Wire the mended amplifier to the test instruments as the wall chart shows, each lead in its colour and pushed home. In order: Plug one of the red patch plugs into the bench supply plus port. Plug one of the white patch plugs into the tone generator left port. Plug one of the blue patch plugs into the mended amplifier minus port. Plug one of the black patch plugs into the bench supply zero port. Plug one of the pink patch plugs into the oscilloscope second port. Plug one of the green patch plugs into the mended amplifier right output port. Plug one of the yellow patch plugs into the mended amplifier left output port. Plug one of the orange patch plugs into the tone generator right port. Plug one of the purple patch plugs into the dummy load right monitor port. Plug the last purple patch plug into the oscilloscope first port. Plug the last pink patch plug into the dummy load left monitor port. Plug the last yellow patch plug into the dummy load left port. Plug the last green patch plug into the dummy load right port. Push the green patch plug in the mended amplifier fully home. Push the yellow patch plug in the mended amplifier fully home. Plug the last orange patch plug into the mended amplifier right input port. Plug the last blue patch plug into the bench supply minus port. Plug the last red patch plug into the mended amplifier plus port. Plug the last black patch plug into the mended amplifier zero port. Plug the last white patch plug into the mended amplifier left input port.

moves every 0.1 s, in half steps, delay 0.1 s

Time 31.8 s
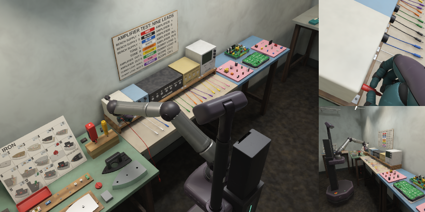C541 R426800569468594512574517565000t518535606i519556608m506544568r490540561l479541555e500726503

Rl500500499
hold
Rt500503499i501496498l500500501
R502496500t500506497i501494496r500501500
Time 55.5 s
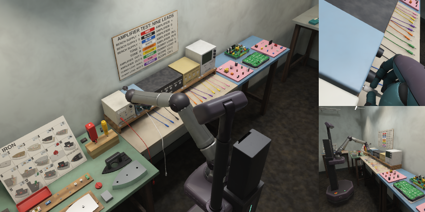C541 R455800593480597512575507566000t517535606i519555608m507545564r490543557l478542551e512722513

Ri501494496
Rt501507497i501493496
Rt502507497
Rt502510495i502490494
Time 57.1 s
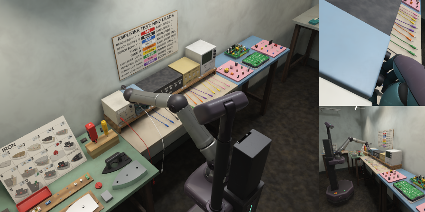C541 R452800595481597512575507565000t516537606i518556608m507545562r490543557l478542551e509725515

R489498507
R491498509
hold
hold
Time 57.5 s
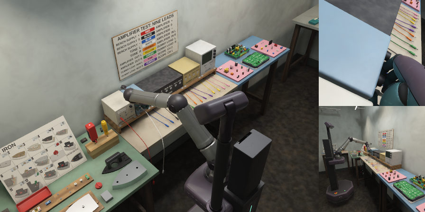C541 R452800595480597512575507565000t515537606i518556608m507545562r490543557l478542551e509725515

hold
R491496507
R489496507
R487496506
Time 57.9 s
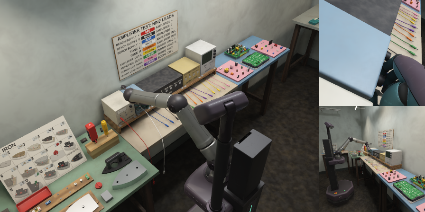C541 R452800595480597513576507565000t515537606i518556608m507545562r490543557l478542551e509725515

hold
R487498506
R489498507
R491498509
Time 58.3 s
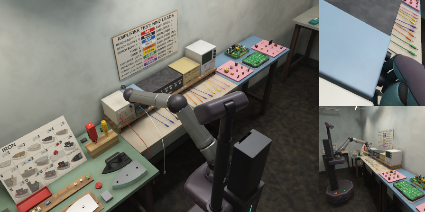C541 R452800595480597513576507565000t515537606i518556609m507545562r490543557l478542551e509725515

hold
hold
R497498506
R502498502
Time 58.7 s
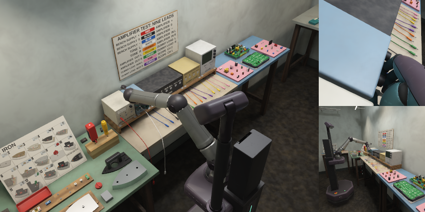C541 R452800595480597513576507565000t515537606i518556608m507545562r490543557l478542551e509725515

hold
R502498502t504515491i503485490
R502498502t501505497i501494497
Rt500499500i500501500
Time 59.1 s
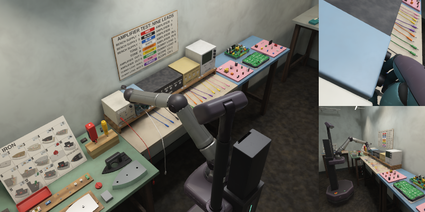C541 R452800595480597513575507566000t515537606i519556609m507545562r490543557l478542551e509724514

Rt499497501i499503500
Rt500495501i499506500
Rt502493500i499508499m500499505r500500503l501498503
Rt502495500i499508499m500499506r500500504l500499503
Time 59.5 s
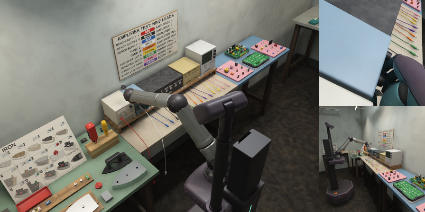C541 R452800595480597513575507566005t515533607i518560608m507545563r490543557l478542552e509724514

Rt502499500m500500507r500499504l500499504
R506496499m500500506r500498505
R513490488t501501500m499500505r500498504
R523484477i500499500r500498503l500500502e524476487
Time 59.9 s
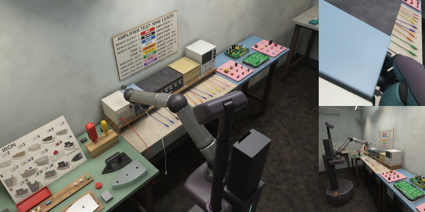C541 R452800595480597513575507566010t517530606i517567607m506544572r490541564l478540556e510724514

R536476463500500502500m500500502r500500502e535462475
R542468454502500504500i500497500r500500502e544452464
R549460445507500505500l501499502e552444451
R551456443509500507500
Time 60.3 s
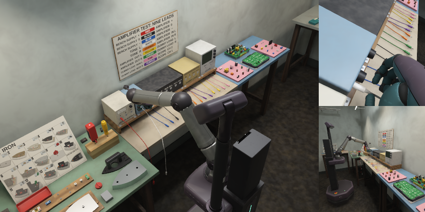C541 R458796589478597514575507566008t517530606i518564608m506544574r490540566l478540558e516717509

R540464454
hold
hold
hold
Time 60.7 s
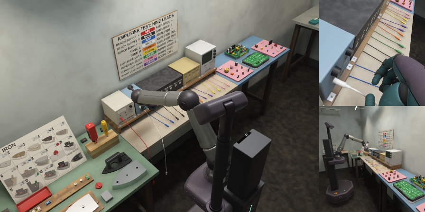C541 R463791584476596517575507566008t517530606i518564607m506544574r490540566l479539559e522711504

hold
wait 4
R504500499498498498500
R508502499496496497500
R510504499491492493500
